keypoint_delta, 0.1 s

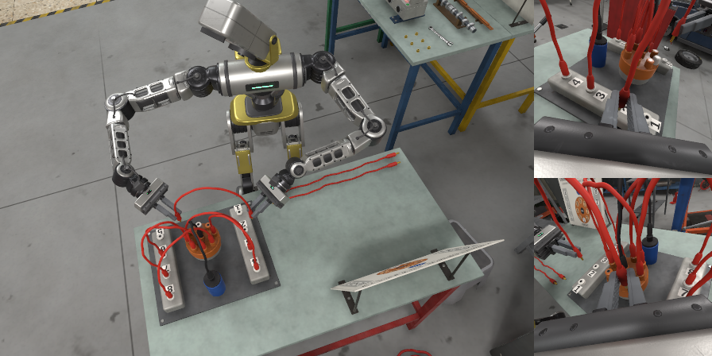R -368 1079 598, 77 42 -48, -53 0 -85, 14. L -124 1141 632, -72 43 -54, -60 -1 80, 14. Base. Camera 1275, -6 83 56, 100 7 0

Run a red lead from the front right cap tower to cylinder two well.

R517512487493500488507500512 L480515484510498487493498510
